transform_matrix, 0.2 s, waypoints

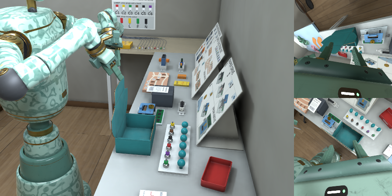R 442 -220 319, 37 37 -85, 71 -71 0, 60. L 389 0 287, 17 -52 -83, 61 72 -33, 60. Base. Camera 652 -1246 721, -8 90 -43, 100 9 0
right matrix: 0.601 0.709 0.369 0.442 0.603 -0.706 0.373 -0.220 0.525 -0.002 -0.851 0.319; gripper: 0.060
left matrix: -0.774 0.610 0.170 0.389 0.453 0.721 -0.524 0.000 -0.442 -0.329 -0.834 0.287; gripper: 0.060
base: 0.000 0.000 0.000

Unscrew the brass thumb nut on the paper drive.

right matrix: 0.605 0.706 0.368 0.442 0.598 -0.708 0.375 -0.220 0.525 -0.007 -0.851 0.319
left matrix: -0.782 0.601 0.162 0.388 0.446 0.722 -0.529 0.001 -0.435 -0.342 -0.833 0.287
base: 0.018 0.001 0.012
